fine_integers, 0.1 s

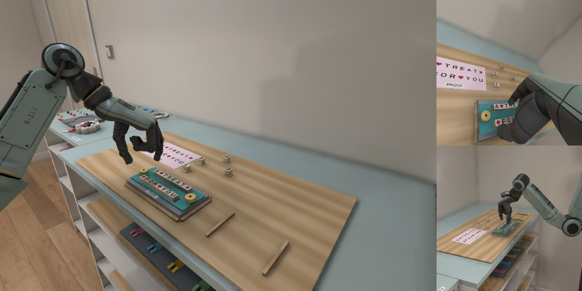R 307 399 959, 0 0 -100, 96 30 0, 32, tips 19 21 149, 19 92 150, 7 52 89, -13 49 80. Base. Camera 558 -117 1220, -9 91 -40, 100 10 -1
30709,39896,95877,18644,25275,64,3199,1931,2091,14879,1950,9178,15028,749,5223,8933,-1327,4873,7998,0,0,0

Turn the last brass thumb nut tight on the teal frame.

33087,36002,98167,16372,26807,64,4697,1931,891,14879,1950,10278,15028,736,5224,8944,-1326,4873,8009,0,0,0
